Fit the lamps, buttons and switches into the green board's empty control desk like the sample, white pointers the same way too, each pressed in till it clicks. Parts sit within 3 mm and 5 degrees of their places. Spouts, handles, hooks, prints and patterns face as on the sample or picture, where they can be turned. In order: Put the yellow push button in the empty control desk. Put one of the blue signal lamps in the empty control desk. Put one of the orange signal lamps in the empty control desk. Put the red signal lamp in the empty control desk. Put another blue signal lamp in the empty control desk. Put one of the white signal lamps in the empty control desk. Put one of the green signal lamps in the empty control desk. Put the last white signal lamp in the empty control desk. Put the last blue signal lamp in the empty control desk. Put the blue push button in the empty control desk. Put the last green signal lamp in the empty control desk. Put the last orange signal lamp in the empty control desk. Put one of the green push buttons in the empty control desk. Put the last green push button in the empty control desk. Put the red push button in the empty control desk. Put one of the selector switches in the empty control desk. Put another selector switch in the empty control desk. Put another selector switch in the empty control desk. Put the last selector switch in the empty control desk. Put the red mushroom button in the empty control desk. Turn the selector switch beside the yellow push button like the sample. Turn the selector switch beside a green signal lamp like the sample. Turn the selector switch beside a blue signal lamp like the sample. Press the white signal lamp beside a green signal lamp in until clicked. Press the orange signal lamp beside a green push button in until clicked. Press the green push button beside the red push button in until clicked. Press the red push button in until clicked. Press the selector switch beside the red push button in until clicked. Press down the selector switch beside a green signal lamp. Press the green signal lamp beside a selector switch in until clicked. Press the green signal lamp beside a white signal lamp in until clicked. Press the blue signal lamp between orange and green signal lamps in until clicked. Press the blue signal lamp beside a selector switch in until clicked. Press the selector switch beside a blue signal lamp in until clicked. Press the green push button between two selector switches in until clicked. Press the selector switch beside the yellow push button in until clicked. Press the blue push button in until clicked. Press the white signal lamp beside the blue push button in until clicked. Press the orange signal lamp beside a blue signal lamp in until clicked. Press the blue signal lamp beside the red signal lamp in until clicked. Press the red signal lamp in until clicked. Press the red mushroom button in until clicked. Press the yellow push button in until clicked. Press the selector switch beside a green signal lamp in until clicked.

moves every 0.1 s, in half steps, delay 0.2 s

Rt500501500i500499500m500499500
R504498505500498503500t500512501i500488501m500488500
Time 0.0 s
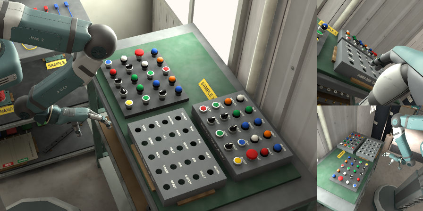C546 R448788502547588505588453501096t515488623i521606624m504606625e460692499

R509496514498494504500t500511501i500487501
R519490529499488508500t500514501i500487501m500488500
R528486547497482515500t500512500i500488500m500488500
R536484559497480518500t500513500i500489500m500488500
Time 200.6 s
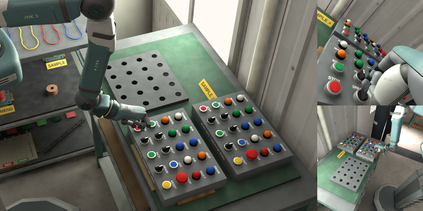C546 R489787503529596501595470504000t521544580i517548624m506544574e461658497

R500516497
R499518498
R497520500
R497520500
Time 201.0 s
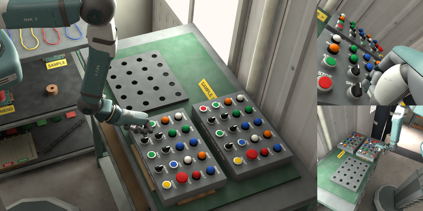C546 R491789498530595500595470500000t521544580i517548624m506544574e462660494

R494524499i499503501
R497524500i499503501
hold
Ri500501500
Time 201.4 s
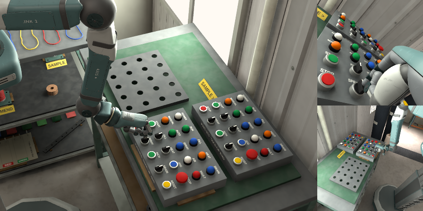C546 R491791498531595500595469499000t521544580i517550625m506544574e462663494

Ri500500501
R502518499
R503498497
R510478500i501495498
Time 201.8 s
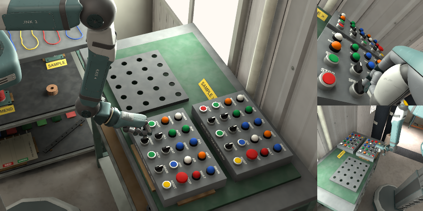C546 R490791498531595500595469499000t521544580i517550625m506544574e462663494

R524472507
R533480514500496500500i500499500
R548492520500494500500i500501501
R556498524500494500500
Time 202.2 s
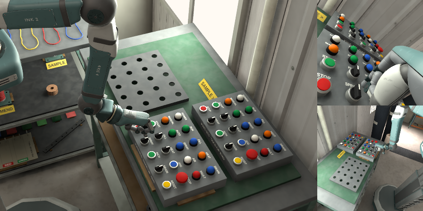C546 R493788498530595500595470500000t521544580i518545623m506544574e461659494

R541502518i500502501
R518506509
R504512502i499502501
R501516502
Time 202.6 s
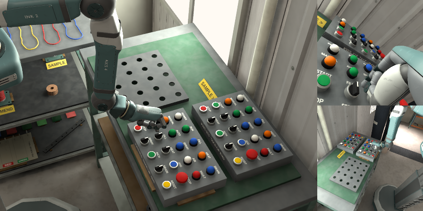C546 R503787503530595501595470503000t521544580i518546624m506544574e461657497

R500518500
R497520500
R497520500
R494524499
